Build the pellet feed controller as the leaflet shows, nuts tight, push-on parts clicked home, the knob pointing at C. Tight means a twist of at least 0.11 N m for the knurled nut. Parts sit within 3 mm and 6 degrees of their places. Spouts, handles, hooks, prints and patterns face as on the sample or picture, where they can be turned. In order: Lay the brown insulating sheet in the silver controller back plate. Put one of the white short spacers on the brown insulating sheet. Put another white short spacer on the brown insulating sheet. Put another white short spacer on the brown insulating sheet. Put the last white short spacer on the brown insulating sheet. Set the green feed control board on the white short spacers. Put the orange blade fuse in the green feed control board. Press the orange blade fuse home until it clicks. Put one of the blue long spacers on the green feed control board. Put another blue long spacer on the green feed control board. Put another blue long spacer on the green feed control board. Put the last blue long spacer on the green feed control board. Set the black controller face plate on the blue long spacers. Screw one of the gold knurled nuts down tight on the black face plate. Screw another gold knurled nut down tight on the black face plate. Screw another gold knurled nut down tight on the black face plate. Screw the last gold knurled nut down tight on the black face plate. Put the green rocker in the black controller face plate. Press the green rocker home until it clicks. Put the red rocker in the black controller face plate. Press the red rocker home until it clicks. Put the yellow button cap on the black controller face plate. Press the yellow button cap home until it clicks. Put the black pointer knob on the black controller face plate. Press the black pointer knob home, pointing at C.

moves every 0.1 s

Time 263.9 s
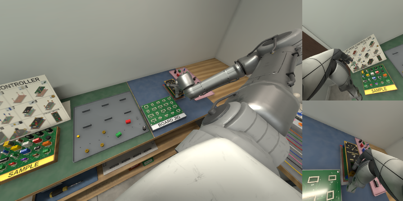C549 R547643391501600500506500600014t516529622i518572624m507547580r489543571e610541338 L350554274500600500563500423104t509510633i525388635m506387635r489387631e354553182 E461548

R500499499500446502500
R501499498500452502500
R502498498500459501500
R501499498500463501500
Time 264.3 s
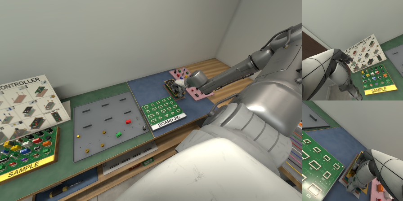C549 R546643391500600501442499581014t516529622i518572624m507547580r489543571e612533333 L350554275500600500563500423104t509510633i525388635m506387635r489387631e354553182 E461548

R501500499499469501500
R503501498498474500500
R503499499499477500500
R502499499500478501500
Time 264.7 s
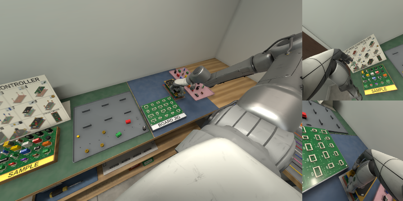C549 R547643391500600500415500553014t516529622i518572624m507547580r489543571e615538331 L350554274500600500563500423104t509510633i525388635m506387635r489387631e354553181 E461548

R501499499500474501500
R500499499500463500500
R500498500500451500500
R500499500499446500500
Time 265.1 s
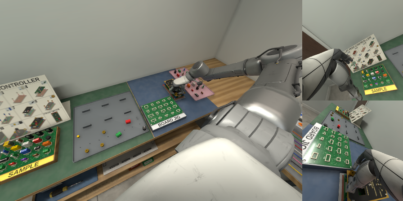C549 R547643391500600500400500495014t516529622i518572624m507547580r489543571e615549333 L350554275500600500563500423104t509510633i525388635m506387635r489387631e354553182 E461548

R500499499499445499500
R499499499500445499500
R499498499500445499500
R499498499499445499500
